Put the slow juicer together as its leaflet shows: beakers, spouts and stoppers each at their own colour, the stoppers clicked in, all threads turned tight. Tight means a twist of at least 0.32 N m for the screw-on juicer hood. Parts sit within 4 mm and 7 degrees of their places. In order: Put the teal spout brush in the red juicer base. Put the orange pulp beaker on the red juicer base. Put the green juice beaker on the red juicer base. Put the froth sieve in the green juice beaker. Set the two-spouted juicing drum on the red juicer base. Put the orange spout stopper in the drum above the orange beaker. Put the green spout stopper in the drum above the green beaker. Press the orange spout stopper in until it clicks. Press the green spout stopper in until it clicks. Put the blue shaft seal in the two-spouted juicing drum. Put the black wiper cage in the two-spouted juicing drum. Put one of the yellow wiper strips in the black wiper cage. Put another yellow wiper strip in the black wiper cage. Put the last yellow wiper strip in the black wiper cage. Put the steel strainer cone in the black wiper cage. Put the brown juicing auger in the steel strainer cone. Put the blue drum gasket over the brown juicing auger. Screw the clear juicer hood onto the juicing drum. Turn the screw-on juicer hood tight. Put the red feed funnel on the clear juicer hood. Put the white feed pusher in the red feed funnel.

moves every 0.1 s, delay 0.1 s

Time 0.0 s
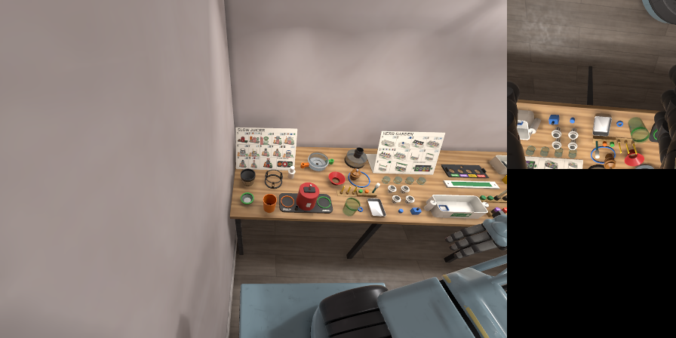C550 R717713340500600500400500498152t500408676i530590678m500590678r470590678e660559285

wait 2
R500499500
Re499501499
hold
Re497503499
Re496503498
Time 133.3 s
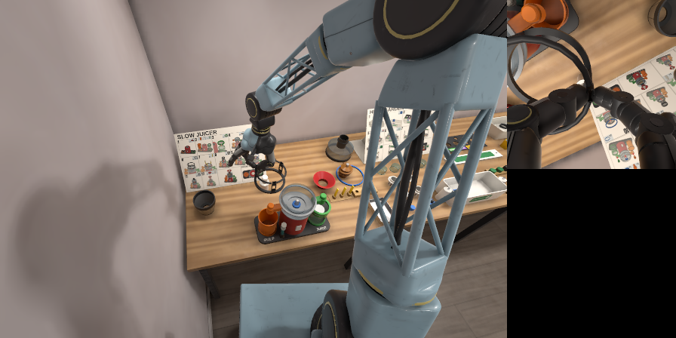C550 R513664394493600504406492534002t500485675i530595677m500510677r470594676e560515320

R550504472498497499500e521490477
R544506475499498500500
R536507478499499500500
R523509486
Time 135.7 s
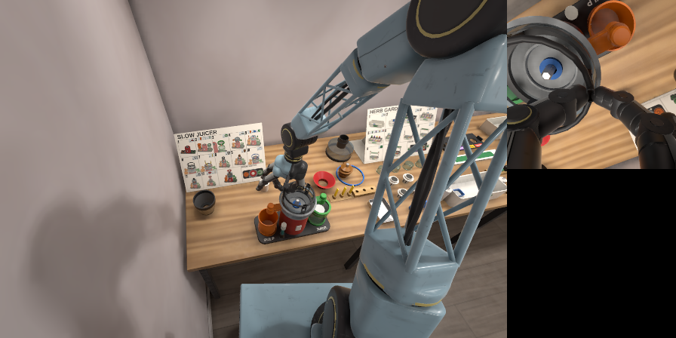C550 R535684382495600502405495531002t500485675i530595677m500510677r470594676e567518324

R500505500
hold
hold
Rt500510496m500485494
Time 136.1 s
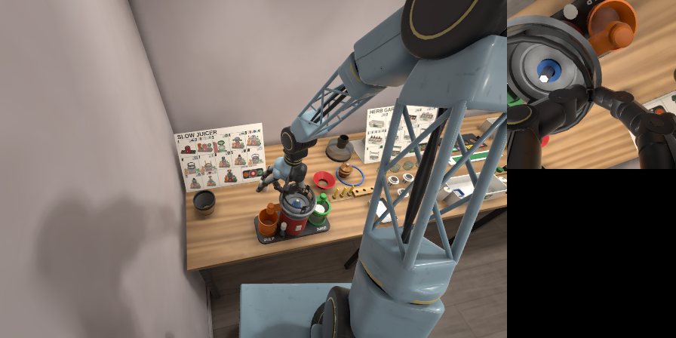C550 R535685383495600503405494531002t500485675i530595677m500510677r470594676e567518325

R500501500500501500500t500501500m500499500
Rt500499500m500501500
hold
Rt500499499m500500499
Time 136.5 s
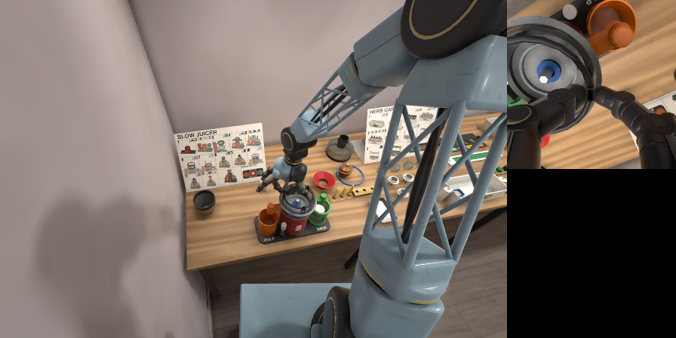C550 R535685383495600503405494532006t500483676i530595677m500512678r470594676e567518325

hold
Rt500496500i500502499m500505500r500502499
Rt500491500i500516491m500512500r500515492
Rt500490500i500520488m500512501r500517491
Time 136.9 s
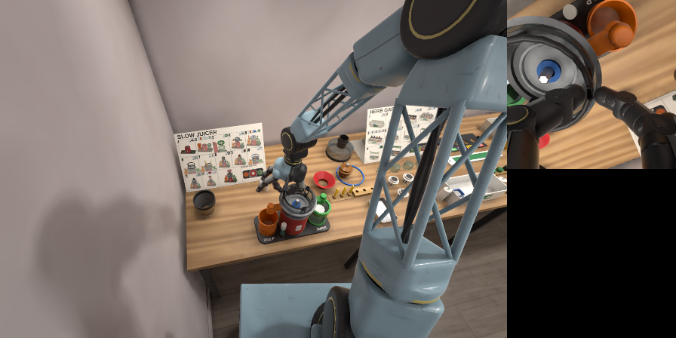C550 R535685383495600503405494532014t500479676i530599675m500517677r470598675e567518325

R501498500t500494500i500520487m500508500r500517490
R501490499t500499500i500515489m500502500r500515489
R503481500i500511492r500513490
R516481506500504500500i500507494r500510492
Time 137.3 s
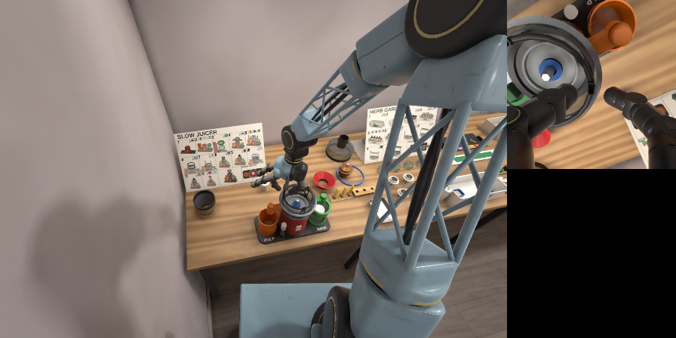C550 R535681383495600503405494532027t500474676i530621660m500524678r470618662e567516321

R532487513499509500500
R546496519499513500500r500503498
R553502521500517500500i500501499
R555506522500520500500
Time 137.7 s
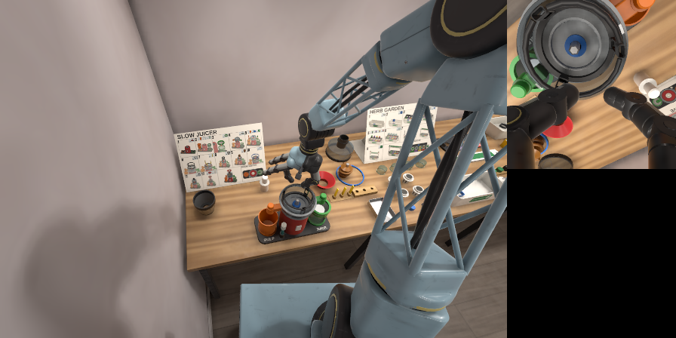C550 R553678390495600503413494549026t500474675i530624657m500524678r470625656e574516320

R556508522500521499500
R555512522500522499500
R553516521500522499500
R552521521500522499500
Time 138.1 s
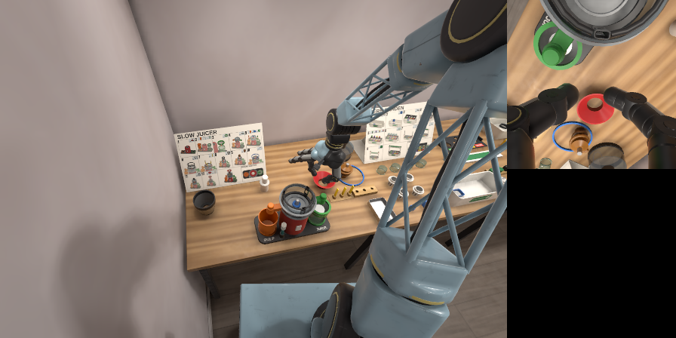C550 R577683400497600504433495574026t500474675i530624657m500524678r470625657e582522327

R551524520501523500500
R550527519501522500500
R549528519501521499500
R547531519501519499500
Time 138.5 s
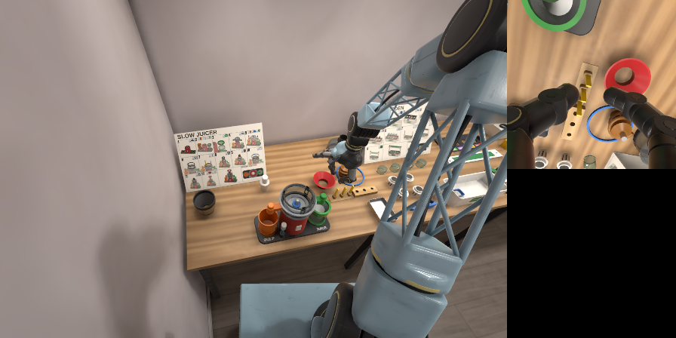C550 R598694409498600504462495592026t500474675i530624657m500524678r470625657e591532338

R543533518501516499500
R534534514501512499500
R523533510501508499500
R511526505501504499500
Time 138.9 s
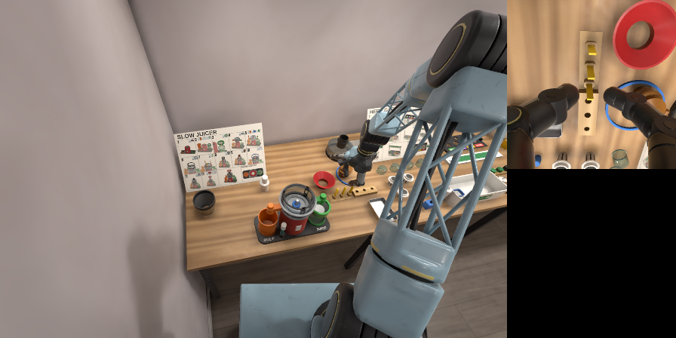C550 R613709415499600505480495598026t500474675i530624657m500524678r470625657e598544348

R505518502
R501509501
R499503500501500500500
hold
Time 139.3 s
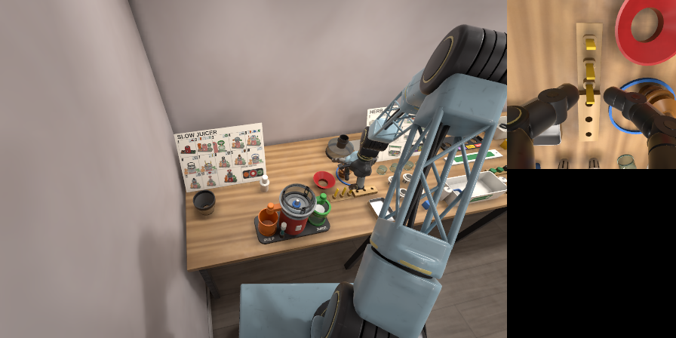C550 R615714416499600505481494598026t500474675i530624657m500524678r470625657e600548350

hold
R498507500
R498515501
R498520501
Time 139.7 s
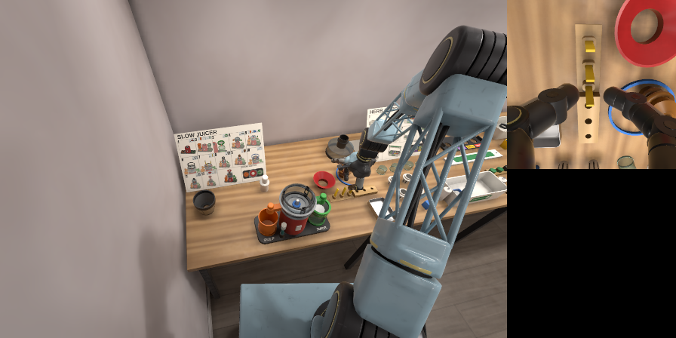C550 R614717416499600506481494598026t500474675i530624657m500524678r470625657e600550352

R499520501
R499517500
R500511500
R500505500
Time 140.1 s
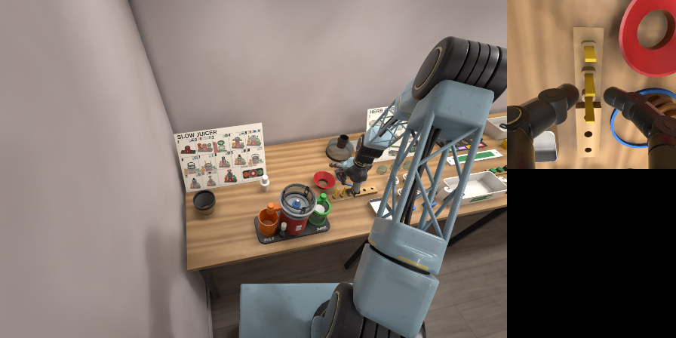C550 R614724416499600506481494598026t500474675i530624657m500524678r470625657e601555355

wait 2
Rt500501500
Rt500504500m500496500
R499500499500501500500
Rt500504500
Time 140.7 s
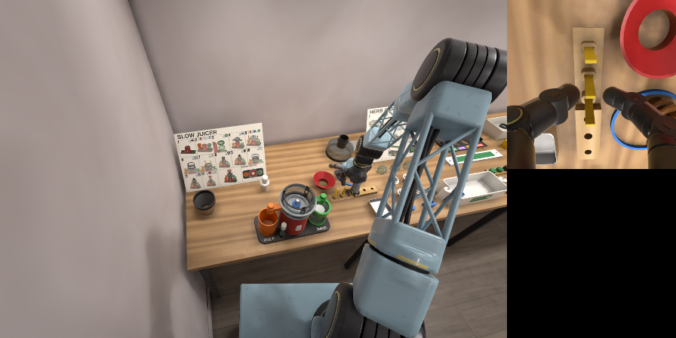C550 R614724416499600506482494598021t500477675i530624657m500521678r470625657e601555356

R500500500t500504500m500496500
Rt500504501
Rt500504501m500496501
Rt500504500m500496500
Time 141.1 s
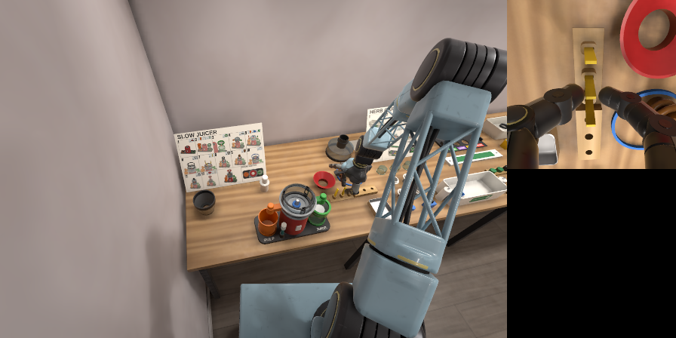C550 R614724416499600506482494598013t500481676i530624657m500517678r470625657e601555356

Rt500506500m500496500
Rt500506500m500495500
Rt500502499i500500501m500496499
Rt500504497i500496504m500491496r500497503
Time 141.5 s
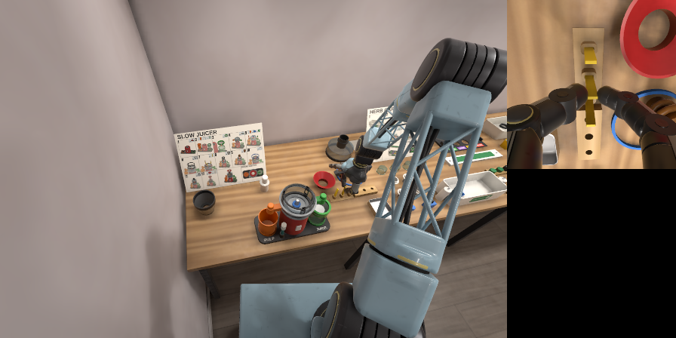C550 R614724416499600506482494598008t500484677i530625657m500516679r470625657e601555356

Rt500506496i500493506m500487494r500492506
Ri500493506r500491508
Rt500508497i500492506r500492506
Ri500492506r500492506
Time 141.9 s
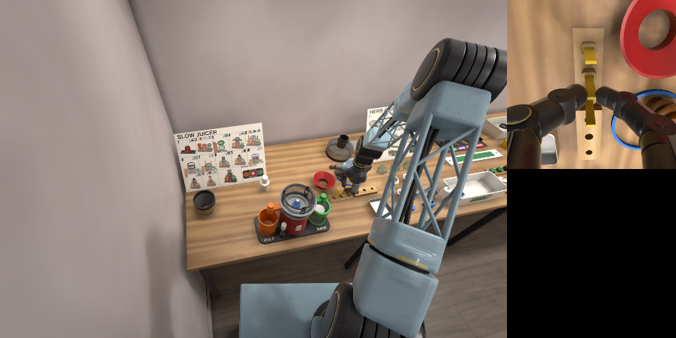C550 R614724416499600506482494598007t500484675i530617663m500514678r470616664e601555356

Ri500492506r500492506
Ri500492505r500492505
Ri500492505r500492505
Ri500492505r500495503
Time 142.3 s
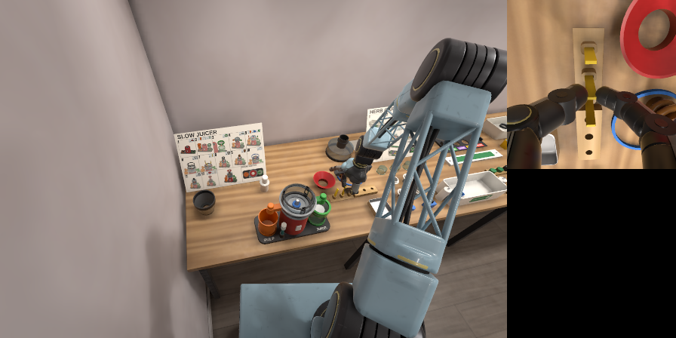C550 R614724416499600506482494598007t500484675i530607670m500514678r470606671e601555356

Ri500492504r500494503
hold
hold
Ri500495502r500496502
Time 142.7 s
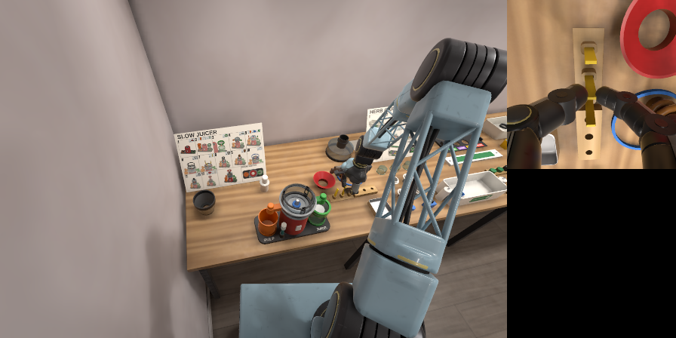C550 R614724416499600506482494598007t500484675i530598675m500514678r470600674e601555356

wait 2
Rr500497501
R500498500
R500493500500499500500
R500488500
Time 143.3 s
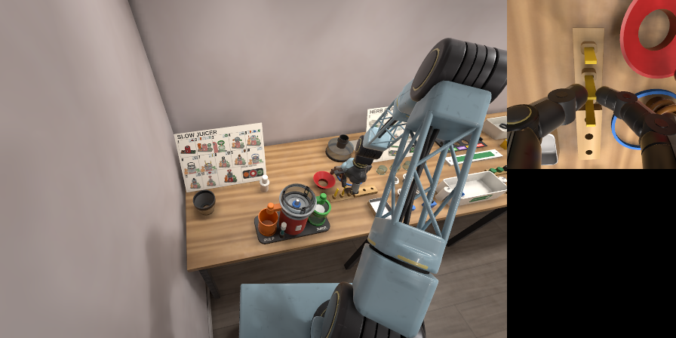C550 R614724416499600506482494598007t500484675i530595676m500514678r470595676e601554355

R500486500
R499486500
R500484500
R499481499
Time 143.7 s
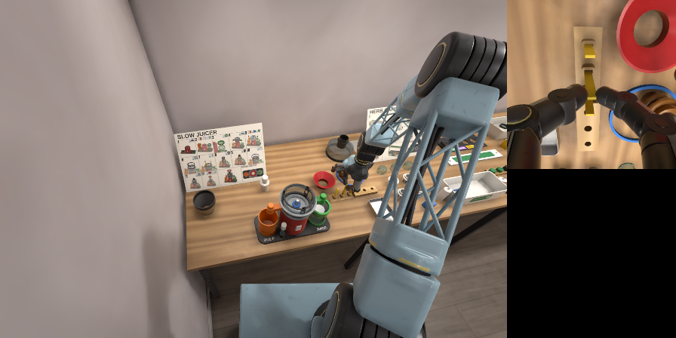C550 R614718416499600506481494598007t500484675i530595676m500514678r470595676e600549352

R497473498500501500500
R492464497500502500500
R481457493499504500500
R471455489499506500500
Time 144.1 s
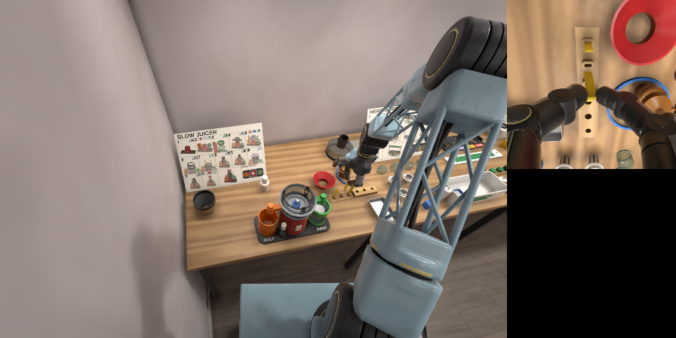C550 R611705415499600506484494598007t500484675i530595676m500514678r470595676e594539344

R463458484499508500500
R458461482500509500500
R456464482499509500500
R455465482499509501500
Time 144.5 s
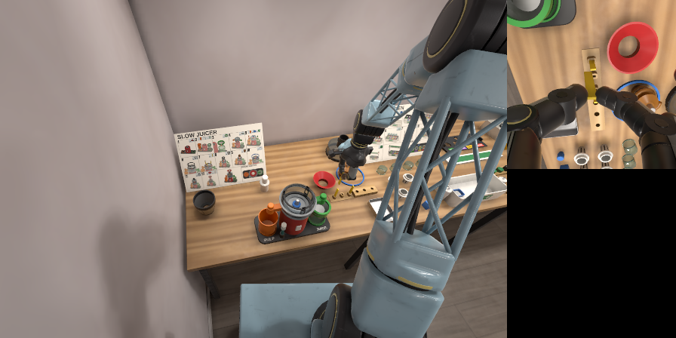C550 R595687408500600507496493600007t500484675i530595676m500514678r470595676e578524332

R454467482499509501500
R454468480499509500500
R452471480499510500500
R450473480499510501500
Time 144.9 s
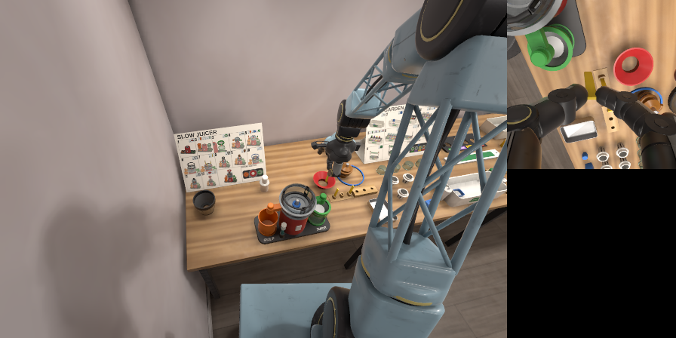C550 R576672399501600506510494599007t500484675i530595676m500514678r470595676e565514318

R449477479499509501500
R448480479499508500500
R447483478499508500500
R448486479500507500500
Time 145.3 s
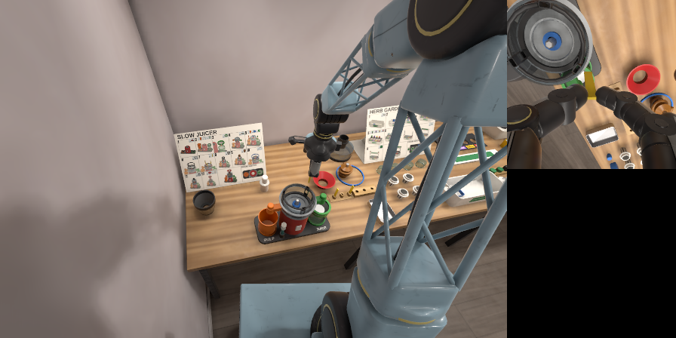C550 R553663390502600506523494597007t500484675i530595676m500514678r470595676e555508305

R454495481500505501500
R463503485499504501500
R478511491
R491513497
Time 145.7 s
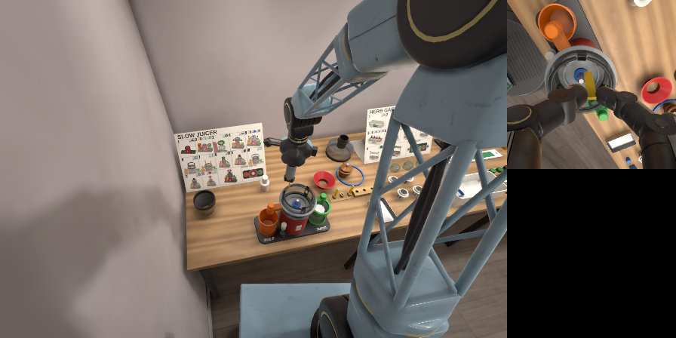C550 R535661382502600505531494595007t500484675i530595676m500514678r470595676e550507302

R498509499
hold
hold
hold
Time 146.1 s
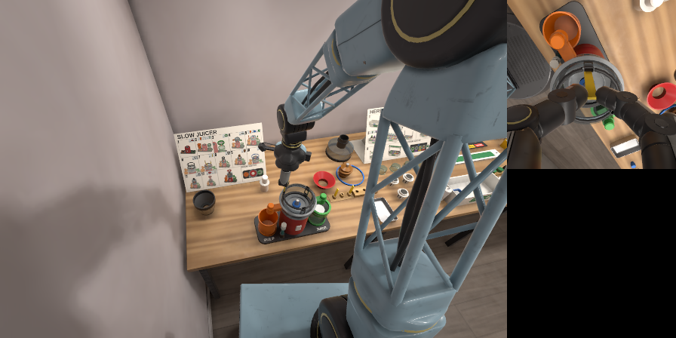C550 R534664382502600505531495595007t500484675i530595676m500514678r470595676e549508304

R500502501501500500500
R499504500502501500500
R499505500503501500500
R500505500
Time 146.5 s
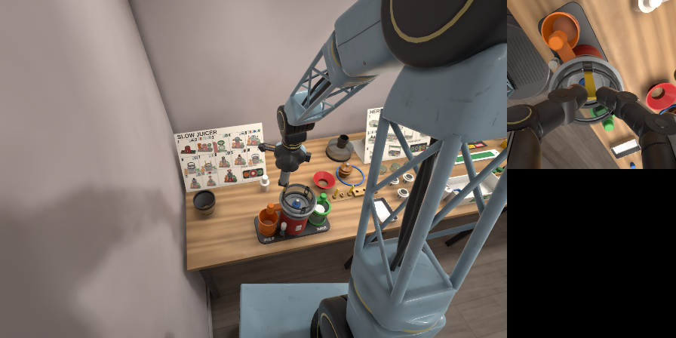C550 R534666382502600507531493595007t500484675i530595676m500514678r470595676e549508304

R501503500
hold
R500500500
hold
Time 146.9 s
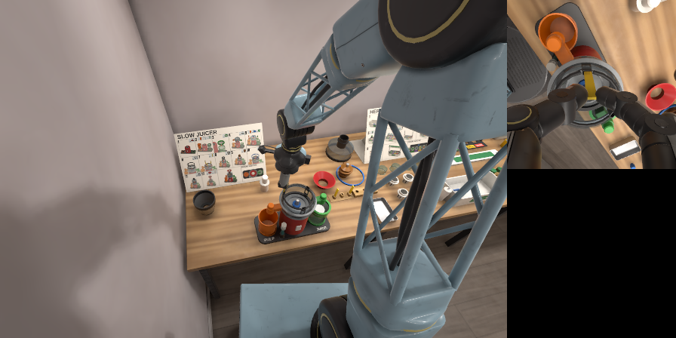C550 R534667382502600508532492595007t500484675i530595676m500514678r470595676e549508304

hold
hold
R501501499
R501503499
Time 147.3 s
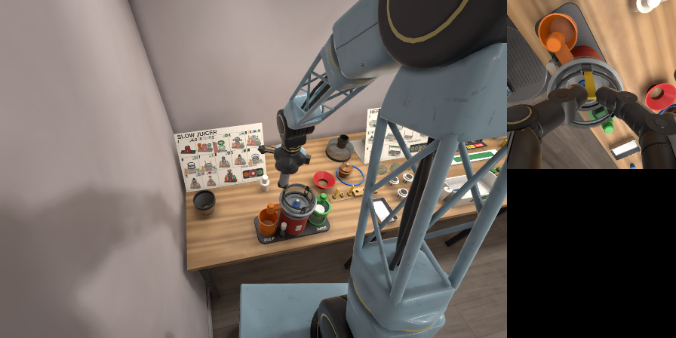C550 R534667382502600508532492595007t500484675i530595676m500514678r470595676e549508304

R502504500
R501505500
R500505500
R500504500501500499500
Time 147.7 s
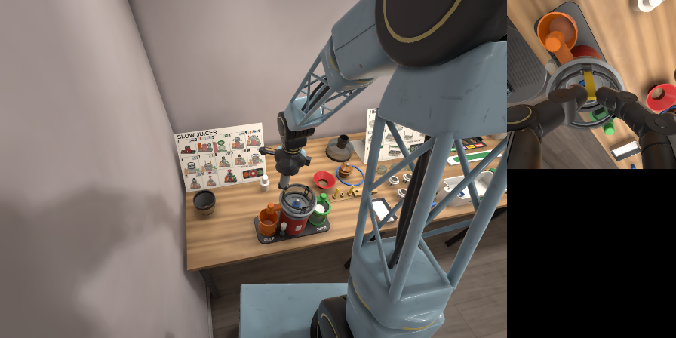C550 R534669382502600508532492595007t500484675i530595676m500514678r470595676e548509306

hold
R500500499500500500500
hold
hold
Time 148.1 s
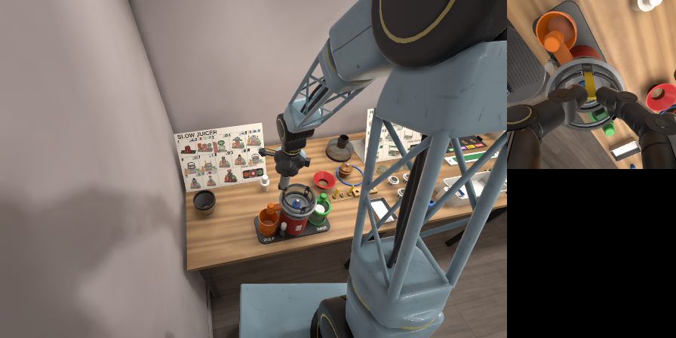C550 R535669382503600509531491594007t500484675i530595676m500514678r470595676e548509306

R499506500
R499513500
R500518500
R500519500
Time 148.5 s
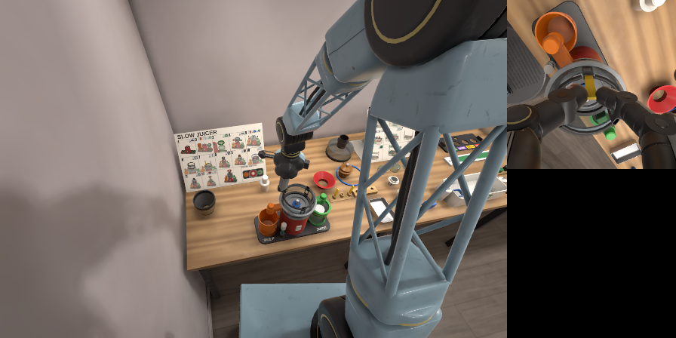C550 R534674381503600508532491594007t500484675i530595676m500514678r470595676e547511310

R500516500
R500513500
R500511500
R501509500
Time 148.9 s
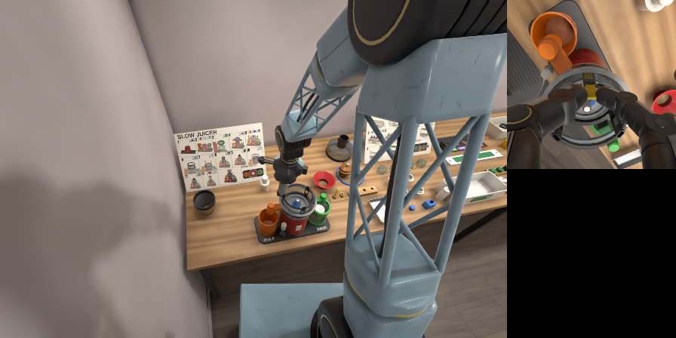C550 R534680382503600508531491595007t500484675i530595676m500514678r470595676e546513316

R501505500
hold
hold
R500500500t500504499m500494498
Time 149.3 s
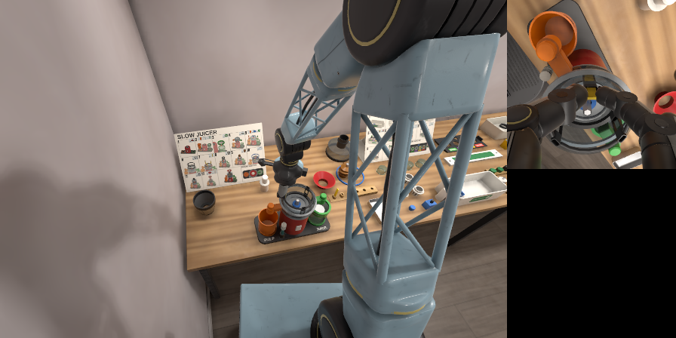C550 R534682382503600509531491594007t500484675i530595676m500514678r470595676e545514317

R500500500500501500500t500501500m500499500
Rt500499500m500501500
hold
Rt500498500m500500499
Rt500498500m500501500
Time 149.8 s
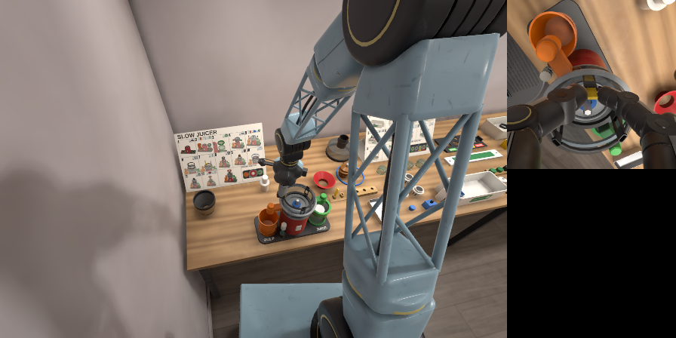C550 R534682382503600509532491594010t500483676i530595676m500516678r470595676e545514317

Rt500494500i500502499m500505500r500502499
Rt500490500i500515492m500508500r500515492
Rt500489500i500517491m500506500r500517491
R500499500t500490500i500516490r500516490
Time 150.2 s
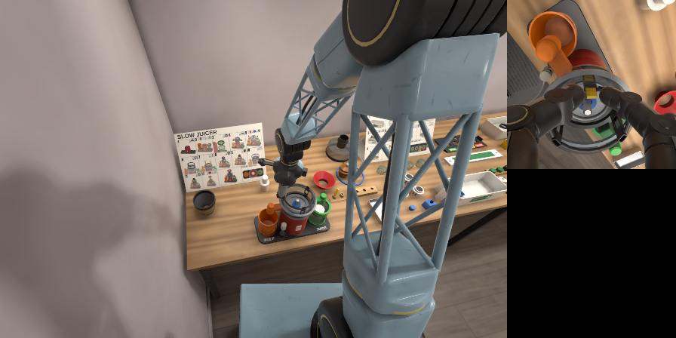C550 R534682382503600509532491594021t500478675i530603672m500522678r470603672e545514317

R500490500t500493501i500515489r500515489
R503480501500499500500t500499501i500513490r500512490
R519482507500496500500t500503500i500509493r500510492
R536490516499494500500t500504500i500505496
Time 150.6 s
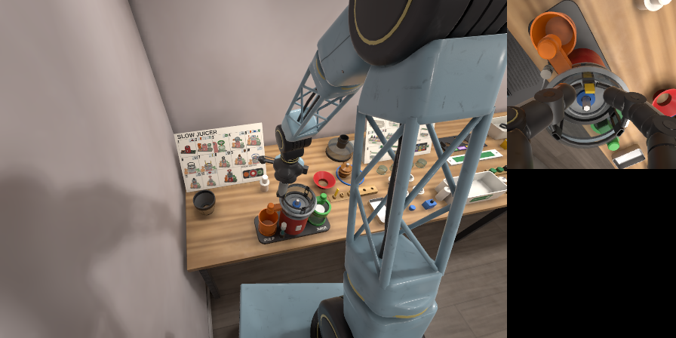C550 R536676382503600509531491595029t500471676i530621660m500523678r470621660e548511312

R548500522499492500500
R553506524499490500500
R555511524499489500500i500501499
R555515525499489500500
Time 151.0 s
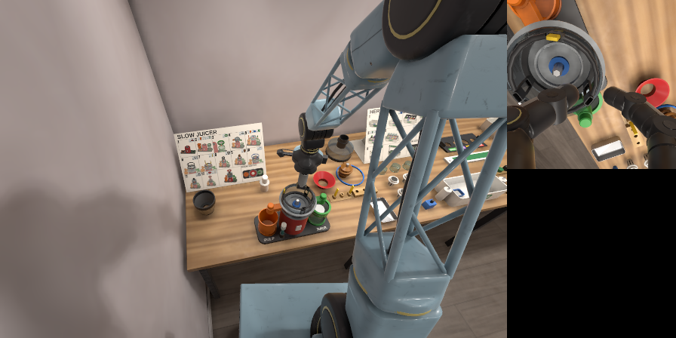C550 R556677392501600508518492598026t500474676i530624657m500523678r470625657e560515320

R555520524500488500500
R553524523500487500500
R551529522500488499500
R549533522500489499500
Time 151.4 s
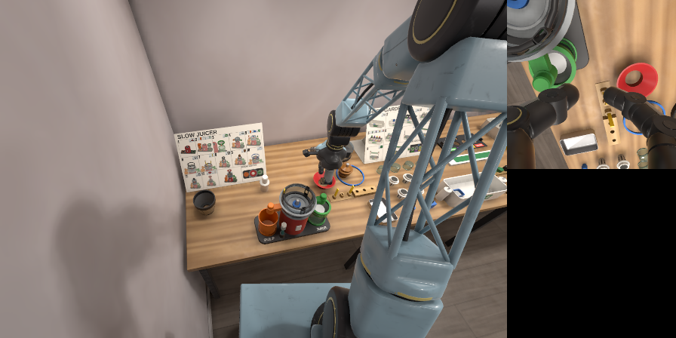C550 R579686402500600506499494600026t500474676i530625657m500523678r470625657e576524333

R547536521500489500500
R545537520500490500500
R537538516501492500500
R525537511501495499500
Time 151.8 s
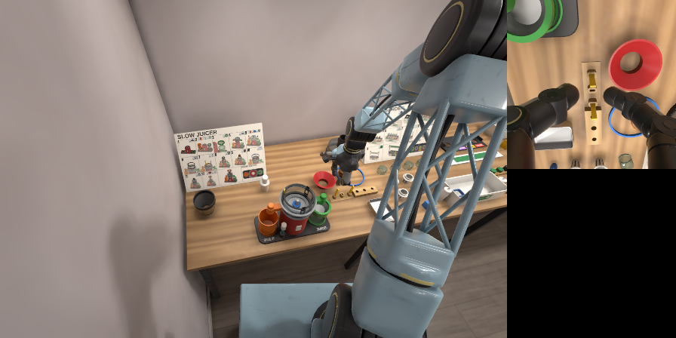C550 R599702411498600505483495598026t500474676i530625657m500523678r470625657e592539345

R513529506501497499500
R505520503
R501509500
hold
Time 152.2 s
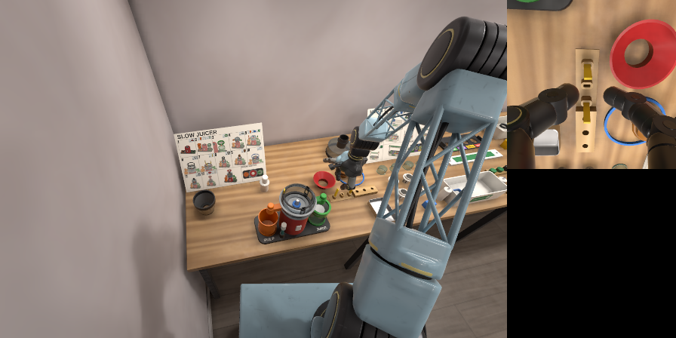C550 R605713414498600505479495598026t500474676i530625657m500523678r470625657e596546350

hold
R500500500
R500501500
R500507500
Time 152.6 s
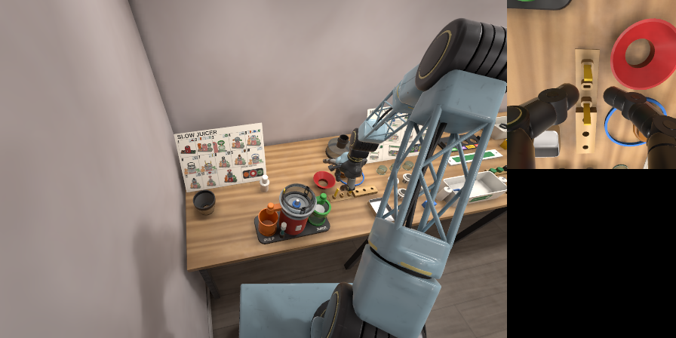C550 R605714414499600506479494598026t500474676i530625657m500523678r470625657e596546350

R500514499
R500520499
R499522499
R499518500
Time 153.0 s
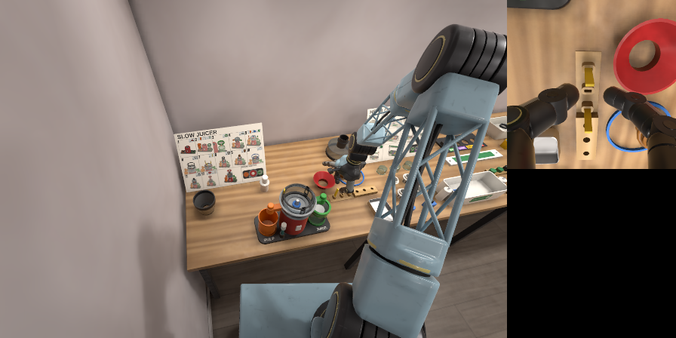C550 R605720414499600506480494598026t500474676i530625657m500523678r470625657e597551354

R499512500
R500505500
hold
R500500499500501500500
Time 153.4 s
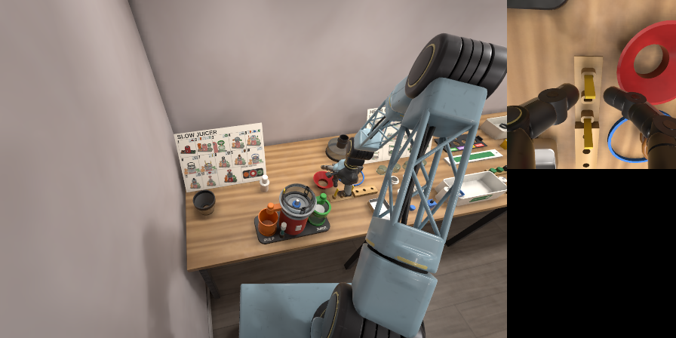C550 R604724414499600506479494598026t500474676i530625657m500523678r470625657e597553356

hold
R500500500t500501500m500499500
Rt500505500m500495500
hold
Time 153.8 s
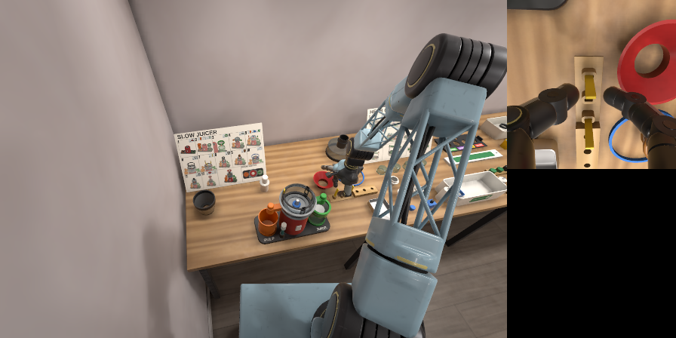C550 R604725414499600506480494598024t500475676i530625657m500522678r470625657e597553356

R500500499500501500500t500505500m500495500
Rt500505500m500495500
R500500500t500505500m500495500
Rt500505500m500495500
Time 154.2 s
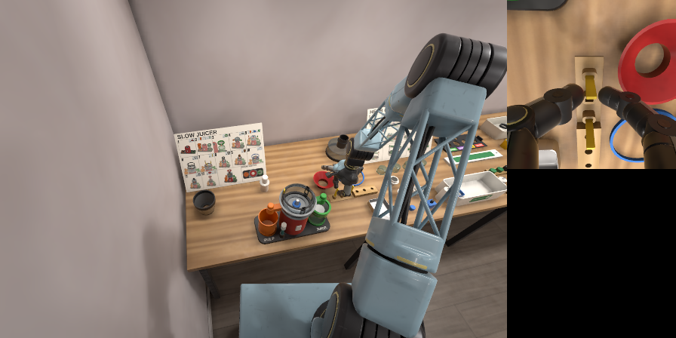C550 R604725413499600506481494598011t500481676i530625657m500516678r470625657e597553356

Rt500505500m500495500
Rt500501500m500497499
Rt500503498i500496503m500493496r500496503
Rt500506497i500493506m500488495r500493506
Rt500507497i500492506m500489495r500493506
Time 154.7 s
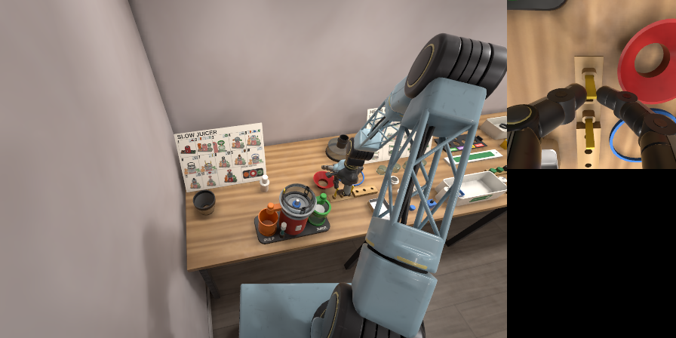C550 R604725413499600506481494598008t500483676i530623658m500514678r470622659e597553356

Rt500507497i500492506m500489496r500492506
Ri500492506r500492506
Ri500492505r500492506
Ri500492505r500492505
